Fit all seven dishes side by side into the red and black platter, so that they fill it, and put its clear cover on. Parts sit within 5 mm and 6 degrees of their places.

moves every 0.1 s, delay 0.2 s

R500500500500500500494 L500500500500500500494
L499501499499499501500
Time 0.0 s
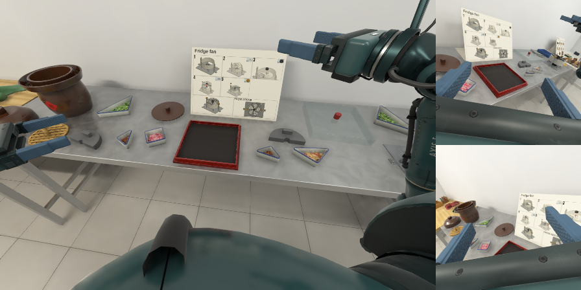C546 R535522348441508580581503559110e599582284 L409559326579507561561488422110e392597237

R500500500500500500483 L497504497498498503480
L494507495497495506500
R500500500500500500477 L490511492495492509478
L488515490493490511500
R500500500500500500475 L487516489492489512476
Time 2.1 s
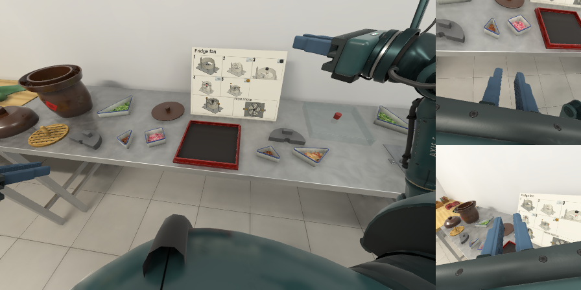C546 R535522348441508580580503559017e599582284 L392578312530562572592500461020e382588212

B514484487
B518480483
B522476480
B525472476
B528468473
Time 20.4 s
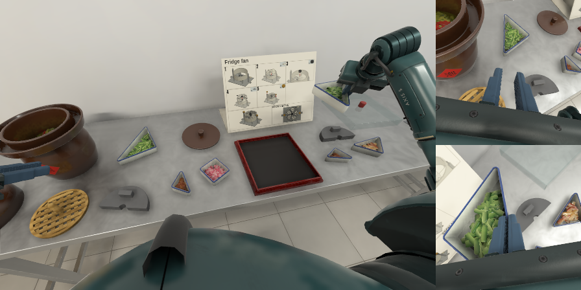C546 R605570383528579555590499456003e607564290 L392578312531562572592500461020e382588212

B494535500
B494534500
B494533500
B494532500
B494531500
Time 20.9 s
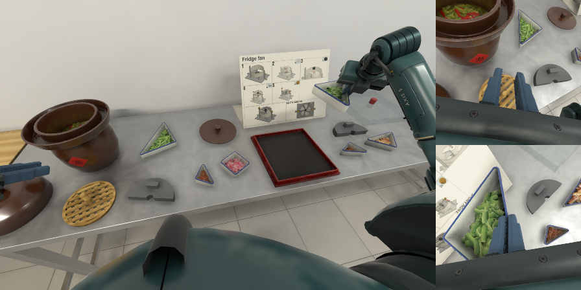C546 R605570383528579555590499456003e607564290 L392578312531562572592500461020e382588212

B495530500
B495529500
B495527500
B495526500
B496525500
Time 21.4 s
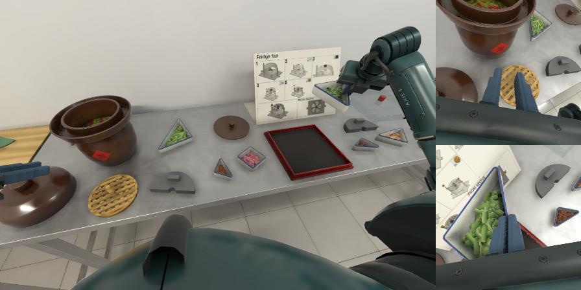C546 R605569383528579555590499456003e607564290 L392578312531562572592500461020e382588212

B496524500
B496522500
B496520500
B497519500
B497517500
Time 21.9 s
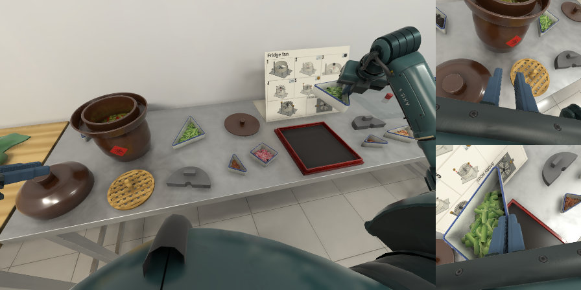C546 R605569383528579555590499456003e607564291 L392578312531562572592500461020e382588212

B497516500
B497514500
B498513500
B498511500
B498510500
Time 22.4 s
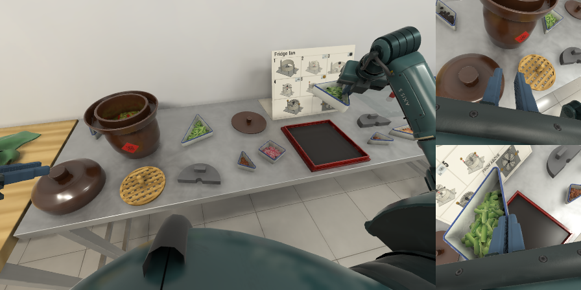C546 R605569383528579555590499456003e607564291 L392578312531562573592500461020e382588212

B498508500
B499506500
B500504500
B500503500
hold
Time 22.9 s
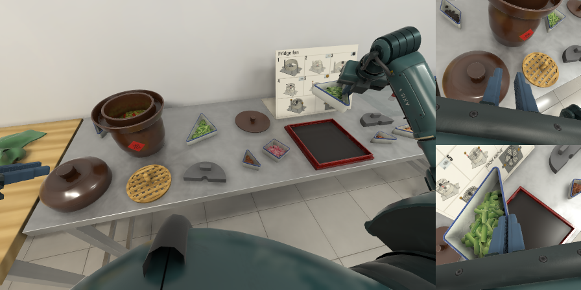C546 R605569383528579555590499456003e607564291 L392578312531562572592500461020e382588212

hold
hold
hold
hold
R501502497500503500500
R502507495500506500500e505497495
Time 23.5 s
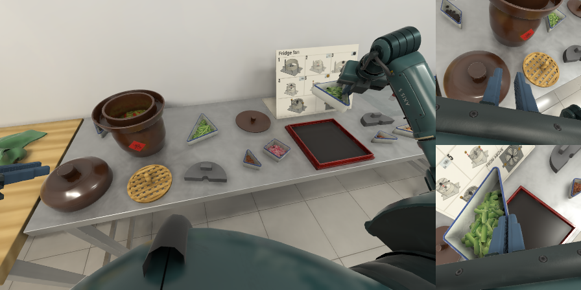C546 R605570383528579555590499456003e607564290 L392578312531562572592500461020e382588212

R503514491500510500500e508496491
R504518487500515501500e509496490
R505522485500517501500e507497491
R505523485500518500500e506497493
R506523485500519500500e506493495
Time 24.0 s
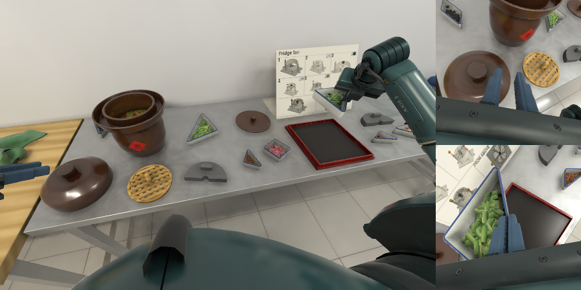C546 R606576378537579549580499440003e610563287 L392578312531562572592500461020e382588212

R505523484500519501500e505492497
R505523484500518501500e504494497
R504524483500518500500e502497499
R505523483500519500500e501498500
R505523484500518500500e500497502
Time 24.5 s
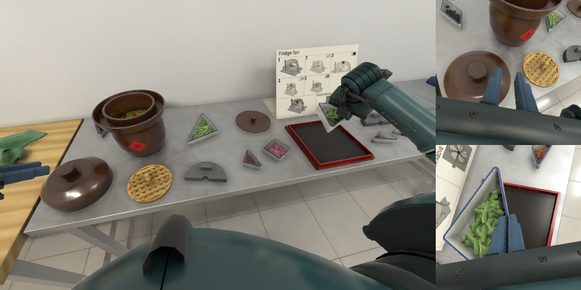C546 R609590370551579533555499417003e613560285 L392578312531562573592500461020e382588212

R504522485500517500500e499498503
R503520486501516500500e498499504
R502515489501513501500e498501503
R501510493500508501500e499499502
R500504496500504500500
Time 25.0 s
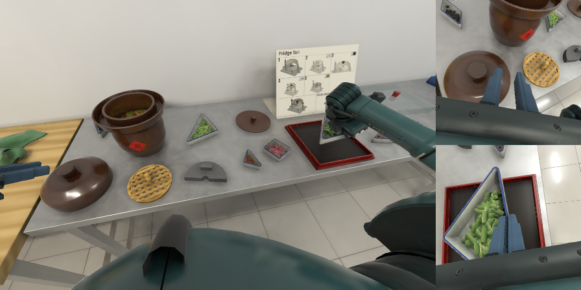C546 R612602361560578515526499403003e612560286 L392578312530562572592500461020e382588212

R500500499
hold
hold
R501500496
R504501490
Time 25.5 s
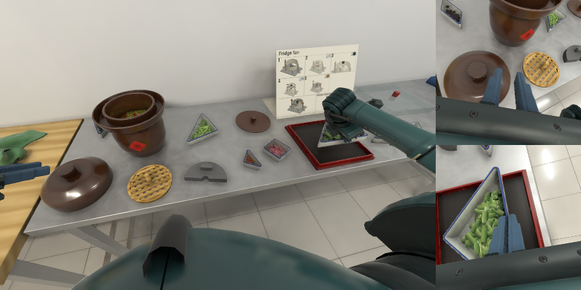C546 R612604360561579512520499402003e612559286 L392578312531562572592500461020e382588212

R507503484501500499500
R509504481
R508504483
R505502488
R502501493
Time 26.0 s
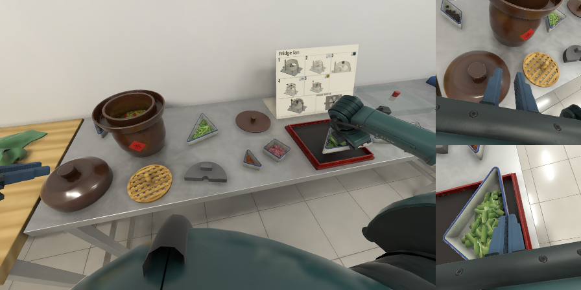C546 R616606352561578513521500402003e617555280 L392578312531562572592500461020e382588212

hold
hold
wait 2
R500501501501500499500
R500503501
R500504500
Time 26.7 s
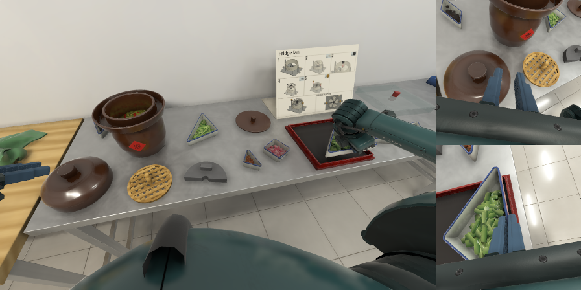C546 R616607350561578512520499402003e618554279 L392578312531562572592500461020e382588212

R500504500
R499505500
R499505500
R500505500
R500505500
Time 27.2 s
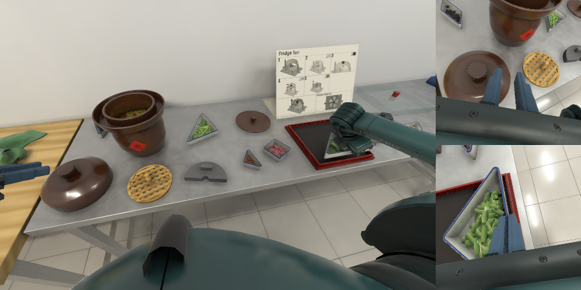C546 R616610351562578513520500402003e617555279 L392578312531562572592500461020e382588212

R500505500
R500504500
R500504500
R499504500
R499505500
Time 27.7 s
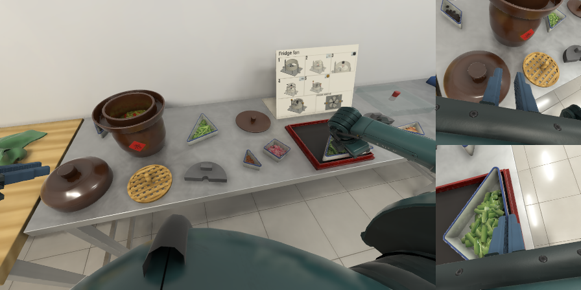C546 R617613351562578513520500402003e617556279 L392578312531562572592500461020e382588212

R500505499
R500505499
R500504499
R499505499
R500504499
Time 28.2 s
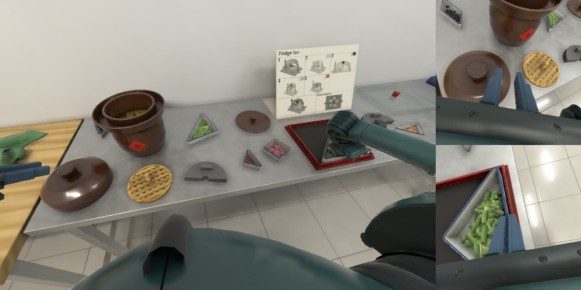C546 R617616350562578513520500402003e617557279 L392578312531562572592500461020e382588212

R500499500500500500500
hold
hold
hold
hold
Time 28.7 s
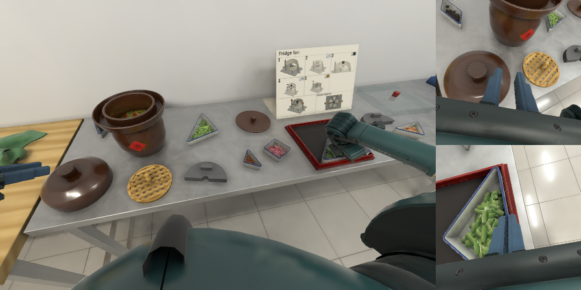C546 R617616350562577513520500402003e617558279 L392578312531562572592500461020e382588212

hold
R499499500501500501510
R500500500
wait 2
R500500500499500500500
R500498500
R499495500
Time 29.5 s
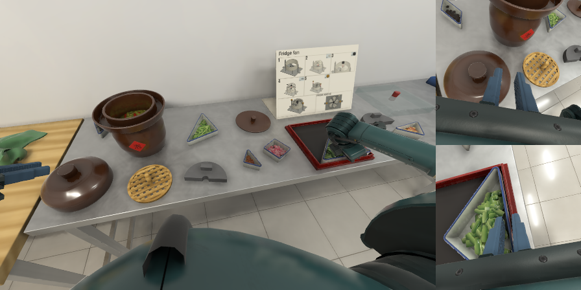C546 R617616350562578513520500402013e617557279 L392578312531562573592500461020e382588212

R499489500
R498484501500499500500
R491484504501495500500
R482487507501491499500
R473492511501487498500
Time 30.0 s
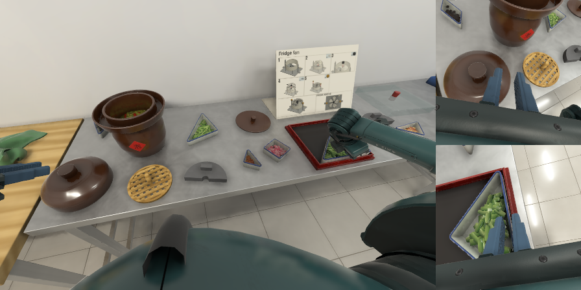C546 R616611351561578514522500402013e617555279 L392578312531562573592500461020e382588212

R465497515500484498500
R462499516501482498500
R461499516501482498500
R460499516501482499500
R459500516501482499500
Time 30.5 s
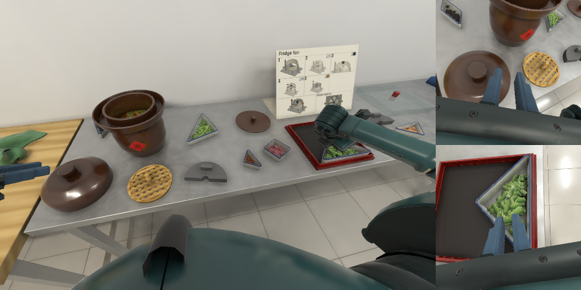C546 R599608358557576531548500412013e613561283 L392578312531562572592500461020e382588212

R460499517502481498500
R460500516502481498503
R459500516502482499500
R459500515502482499500
R459499516502481499500
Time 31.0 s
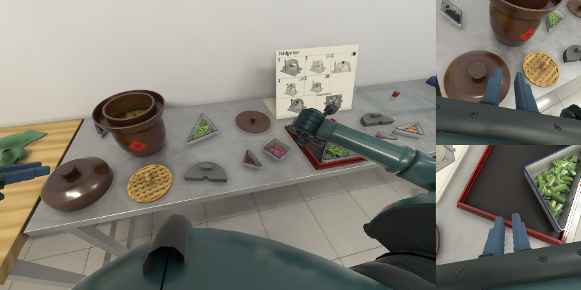C546 R577608367545573551575500433016e607567289 L392578312530562573592500461020e382588212

R459499515502481499500
R459499515502482500500
R459499515502482500500
R459500515502481499500
R458500514502481499500
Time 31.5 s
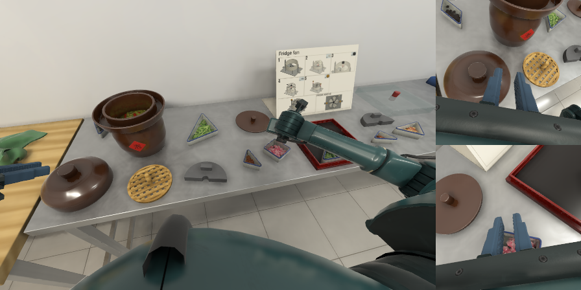C546 R555608375526571565593501462016e599571295 L392578312530562572592500461020e382588212

R458499514502482500500
R458499514502482500500
R458499514502481500500
R457499513502481501500
R458499513502482501500e485498512
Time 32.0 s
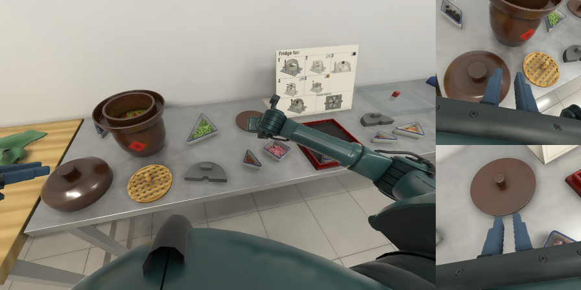C546 R532608383503568573600500496016e591573301 L392578312530562572592500461020e382588212

R458500512502481500500
R458499513502481500500
R458499512502482501500
R459499512502482501500
R462499511502483501500
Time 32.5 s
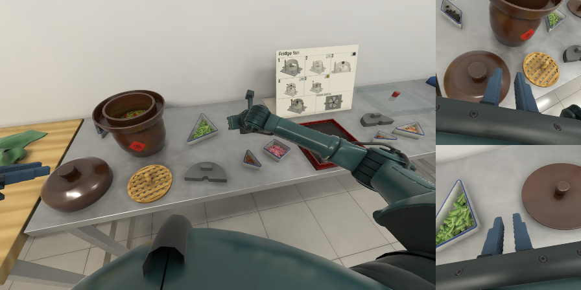C546 R509608391477566571595500531016e581573308 L392578312530562573592500461020e382588212

R469499508502486501500
R479500505501490501500
R489500503
R496499501500498500500
hold
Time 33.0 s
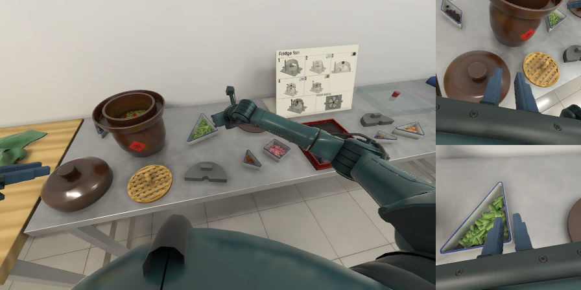C546 R493608395459564565585500553016e573571313 L392578312531562572592500461020e382588212

hold
hold
hold
R498504502
R497507504500501500500
R494512507500502499500
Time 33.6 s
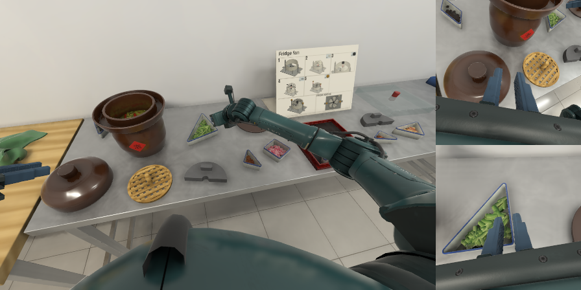C546 R492608396458564565584500554016e573571313 L392578312531562573592500461020e382588212

R493515510499503499500
R492517509
R493517508500502500500
R496515506
R498512504
